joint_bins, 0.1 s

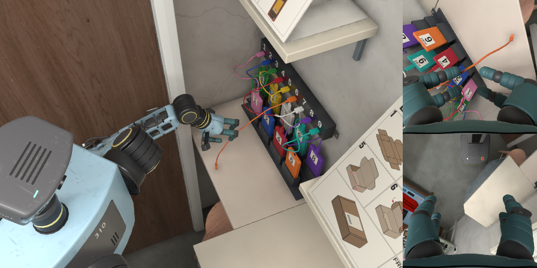R joints 150 29 -103 96 144 -103 -23, 330 -82 565, 0 0 -100, 0 100 0, 112, tips 19 -66 131, 19 66 131, -19 66 131, -19 -66 131. L joints -49 -4 74 137 51 -73 -30, 142 564 185, 41 39 -82, -84 -19 -51, 26, tips 19 21 110, 19 -21 109, -19 -21 109, -19 21 109. Torso joints 850. Base. Camera 502 -124 1240, -34 50 -80, 87 49 -6

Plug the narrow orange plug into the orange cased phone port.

128 128 128 128 128 128 128 255 128 128 128 128 128 128 128 128 128 128 128 128 120 119 119 125 130 147 89 61 128 128 128 128 128 128 128 128 128 128 128 128 128 128 128 128
